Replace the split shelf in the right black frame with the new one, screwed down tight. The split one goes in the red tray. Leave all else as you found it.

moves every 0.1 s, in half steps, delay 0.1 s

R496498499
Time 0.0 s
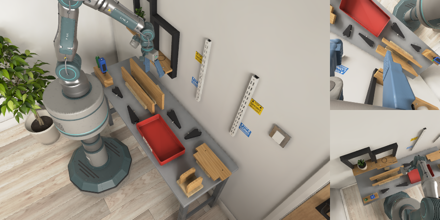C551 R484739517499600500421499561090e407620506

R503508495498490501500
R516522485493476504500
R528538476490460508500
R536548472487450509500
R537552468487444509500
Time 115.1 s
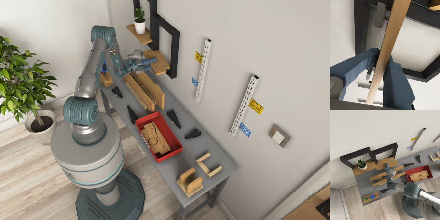C551 R494771581591500541500400500016e429683518

R490492491500490498500
R490494491500490500500
R492494492500492500500
R496494493
hold
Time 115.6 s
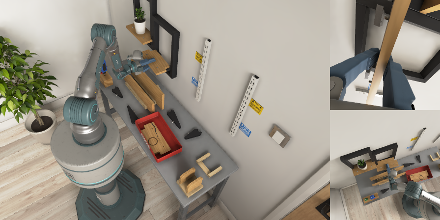C551 R492769579587500550500400500016e430680517

hold
R502496499500498500500
R506496499
R510496500500496498500
R510496502502496499500
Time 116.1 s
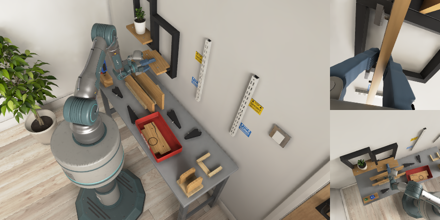C551 R492769579586500551500400501016e430679517

R510496500502496500500
R510496500500496500500
R512496501
R512496503500496500500
R510496502
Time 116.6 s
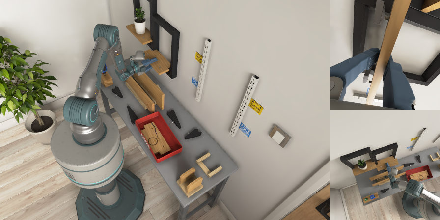C551 R495770581584500554500400500016e433680516

R510496502
R510496502500498498500
R512496503
R512498501500498500500
R510496502
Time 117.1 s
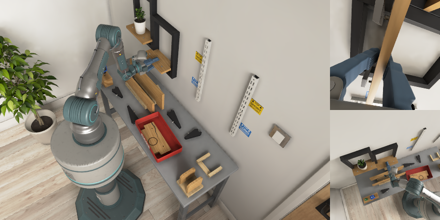C551 R498770582583500555499400500016e436680516

R509496504
R509496504
R508496502
hold
hold
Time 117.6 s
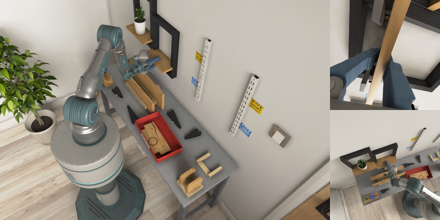C551 R500770584583500556500400501016e438681516

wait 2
R500500498
R500504498
R499504496
R499504496
R501504496
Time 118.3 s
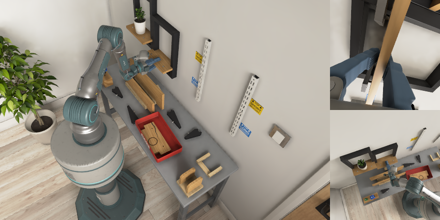C551 R500771584583500556500400500016e438682516

R500506498
R500504498
R501502496
R501502496
hold
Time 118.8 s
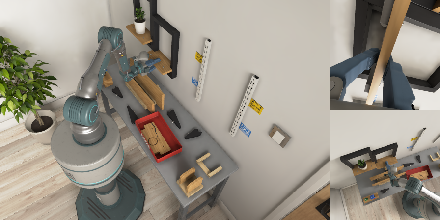C551 R500773584583500556500400500016e438684517

R500496498
hold
hold
hold
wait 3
R500496498502498500500
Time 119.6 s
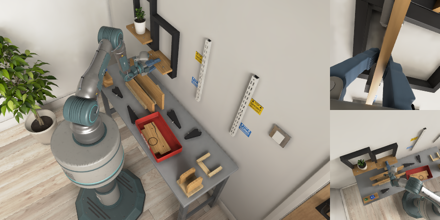C551 R500773584583500556500400501016e438684517

hold
hold
hold
R500494500
R500494500500498500500
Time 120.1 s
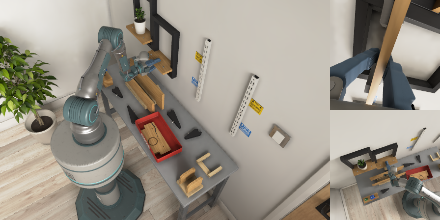C551 R500773584583500556500400500016e438683517

R500494500
R500496498502498499500
R500496498502498499500
hold
hold
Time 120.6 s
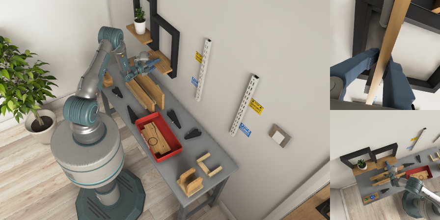C551 R500773584582500557500400500016e438684517

R500496500500498500515
hold
R500496498
hold
hold
hold
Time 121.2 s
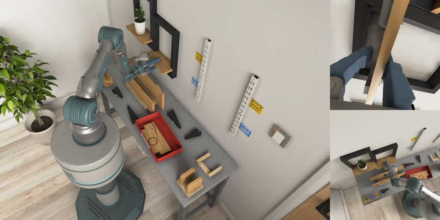C551 R500773584582500557500400500031e438683516

R492494490500502500504
R480490481
R457490467
R437494456500500502500
R425492459492496500500
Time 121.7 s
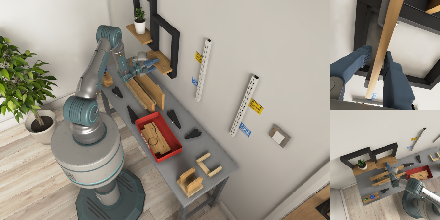C551 R495772581582500557500400500035e435681516

R425490472478492497503
R432486494461486491500
R436484511449480488500
R440482520444474485500
R439482522445470483504
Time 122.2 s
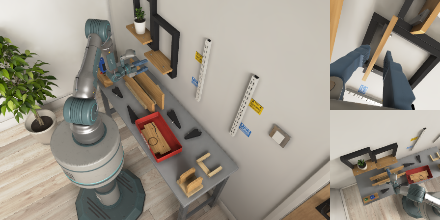C551 R477769576576512563493404526038e424670513

R441482521447468479500
R444482519448468475500
R444482519451466474500
R444482517453462472504
R447484516456460471500
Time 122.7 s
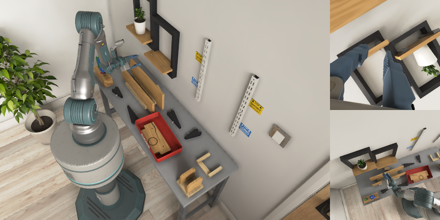C551 R461765583561532572463431562042e419656504

R447488514458460469500
R447490514458460469500
R448492512460458470503
R450494511462456468500
R451498509464456469500
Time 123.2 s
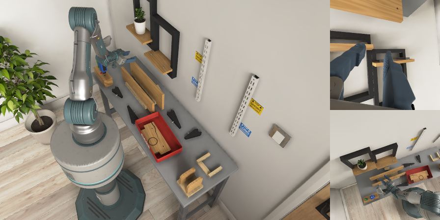C551 R446763587544547576425473560049e416647497

R451498509466456469500
R451500509468454470500
R451502507468452470500
R450504504468452470504
R446508503470450470500
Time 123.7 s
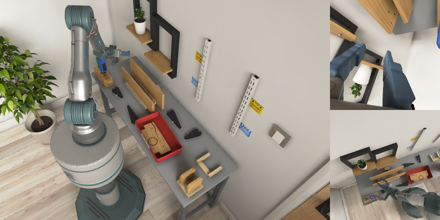C551 R433764590528560575404513526049e414643493

R441512504471448477506
R429520506469454493500
R417528503468464507500
R410534499465474516500
R408538496464478520504
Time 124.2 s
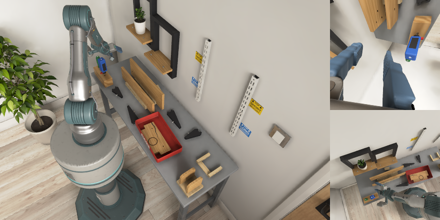C551 R415769592507577563406526478055e412644493

R408536498464476520500
R412536497467470517500
R427530497475464510500
R445522497483462504500
R470510497491474502500
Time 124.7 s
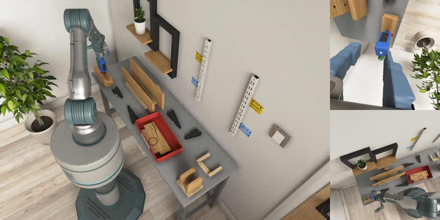C551 R392779592482592536414503450059e408652502

hold
hold
hold
R494516507502498500500
R488536514502494500500
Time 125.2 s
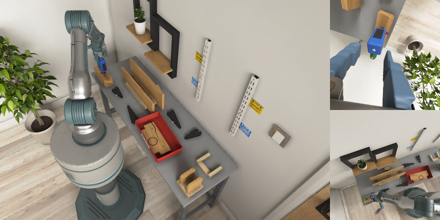C551 R389781592477593530420500440059e408655504

R491556512
R499562506
R506550501
R510532502
R506512501
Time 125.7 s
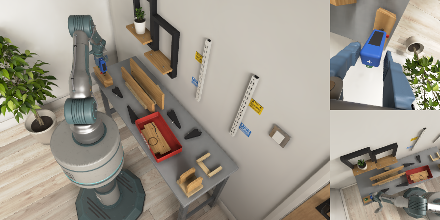C551 R387795595476593529422500438059e407665511

hold
R500496498
R500496498500500500471
hold
hold
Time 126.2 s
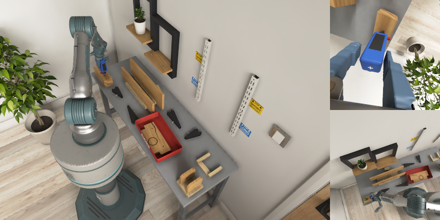C551 R388797595476593530422500438059e408667512

hold
R501498496
hold
hold
hold
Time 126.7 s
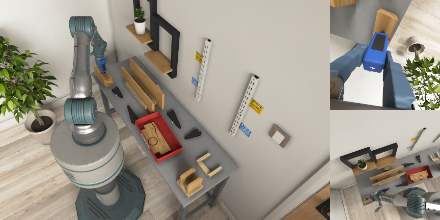C551 R388797595476592530422500438043e408667512

R501474496
R501448496
R500414498
R505396495500502500500
R531398489498510500500
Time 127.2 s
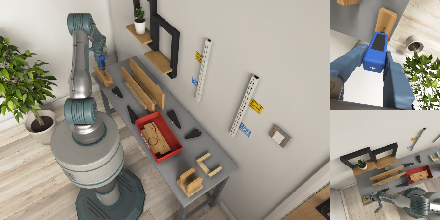C551 R388785595476593530422500438043e408661508

R564414480496518499500
R590428474494526501500
R604436469493532502500
R609440466494536501500
R609442465494538499500
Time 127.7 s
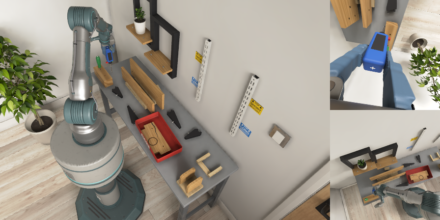C551 R408765590481594529410496457043e415647496

R609440466496538499500
R611440467496538499500
R611440467498538500500
R611440467500538498500
R611440467501538496500
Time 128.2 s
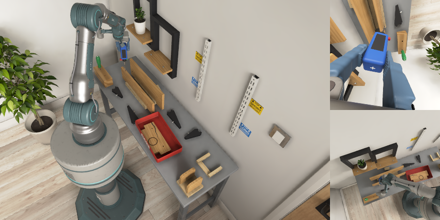C551 R437750581492595531401495490043e425637485

R611440467501538496500
R611440467503538497500
R611440465503538495500
R611438465503538495500
R611438465505538495500
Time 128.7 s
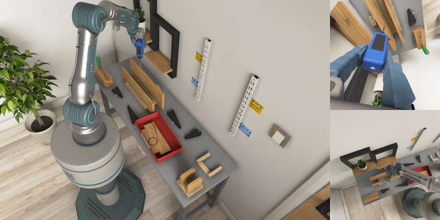C551 R466735573506594533403497524043e431631473

R611438467508540494500
R611442467508538494500
R606452476506534493500
R597466488503526495500
R573486505503516495500
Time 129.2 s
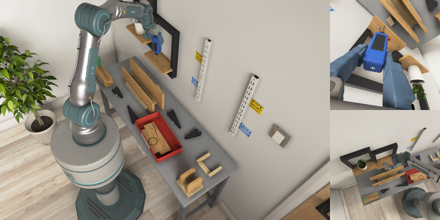C551 R494722566520592533416499555043e436629466

R548500514
R522502509500502498500
hold
hold
R497496497
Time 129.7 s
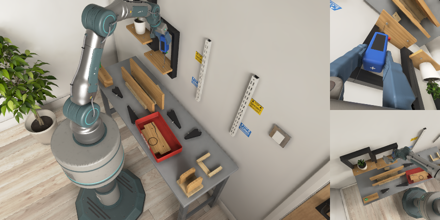C551 R503722568523592533419500559043e441632470

hold
hold
hold
R498498500
hold
hold
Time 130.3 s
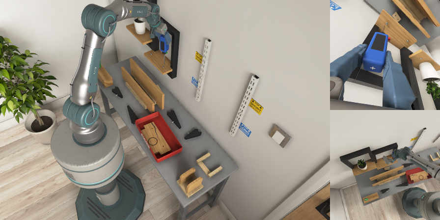C551 R503722568523592533419499559043e441632470

hold
hold
R492500498
R488508499
R490516500
R494522499
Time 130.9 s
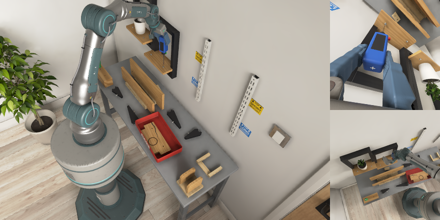C551 R501724569523592533419500559043e441632470

R499524498
R499524496
R499522498
R497526497
R499522498
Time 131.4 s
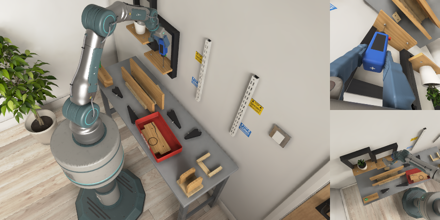C551 R501728569525591533419501559042e441633472

R500518498
R499516496499502504500
R497514495
R497510495
hold
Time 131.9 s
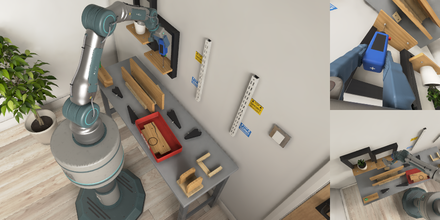C551 R501728569525591533419501559042e441633472

hold
R497510495
hold
hold
R499510496
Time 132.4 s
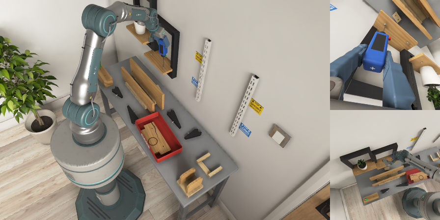C551 R501728569525591533419501559042e441633472

R499510496
hold
R497512497
hold
hold
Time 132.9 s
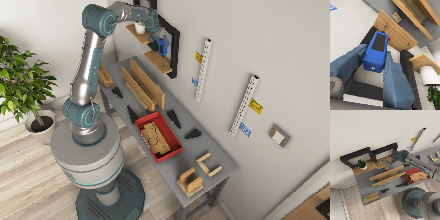C551 R501729569525591533419501559042e441633472

R499510496
R499510496
R497510495499502504500
hold
R499510498
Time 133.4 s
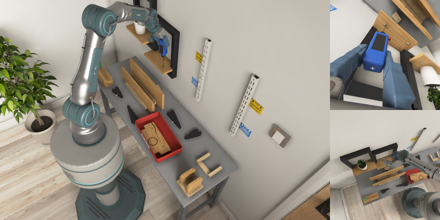C551 R501729569525591533420501560042e441633472

R499510498
hold
R497512495
hold
hold
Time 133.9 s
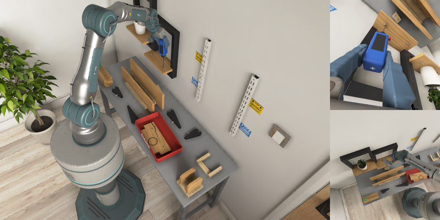C551 R501729569525591533420501560042e441633472

hold
R499510498
hold
hold
R499512496
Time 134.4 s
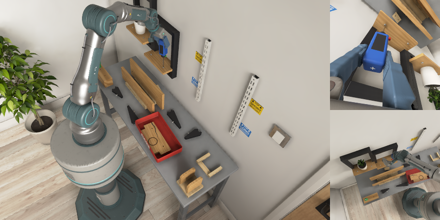C551 R501729569525591533420501560042e441633472

R499510496500502502500
hold
hold
R499512496
R499512496501504502500
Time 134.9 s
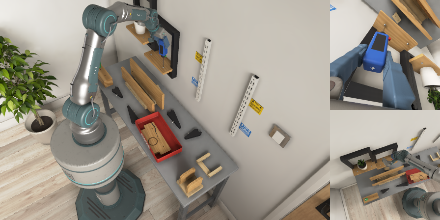C551 R501729569525591532419501559042e441633472

hold
hold
R500496498500500500500
hold
hold
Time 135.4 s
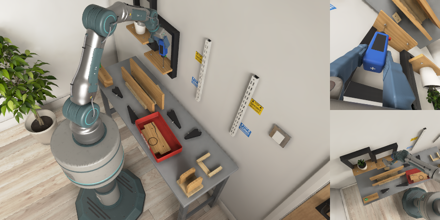C551 R501729569525591533419501558042e441633472

hold
hold
R496476501
R489460510500498500500
R468452540500492500500
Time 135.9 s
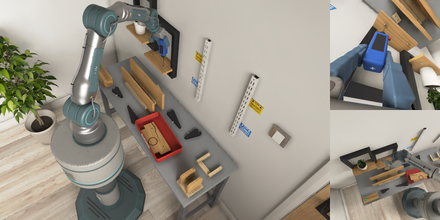C551 R501729570524591532419501558042e441633472

R443470565500488500500
R436488585502486500500
R435490589501486502500
R437486584501486502500
R441486576502488500500
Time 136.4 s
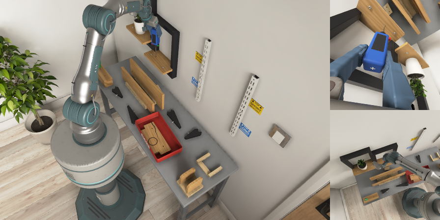C551 R487722589519592535413500549042e438637481

R456492555502490500500
R474498533502494500500
R489500510
R498498500
hold
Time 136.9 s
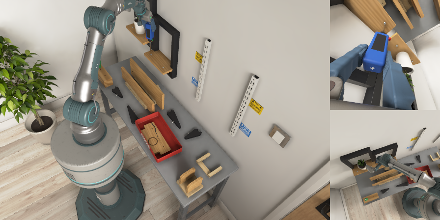C551 R478722601517592537410499544042e436643489

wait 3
R501494494
hold
R501494494
hold
hold
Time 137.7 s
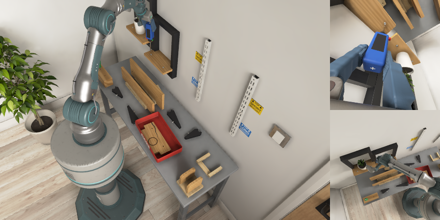C551 R479722600517592537410499544042e436643489

hold
R505500497
R509506498
R507516498
R503520497
R499522496
R499518496
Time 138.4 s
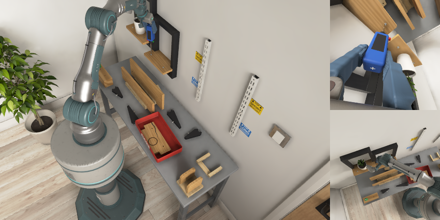C551 R480726601517592537410499544042e437644490

R501520496
R501524496
R501520496
R501518496
R501516496
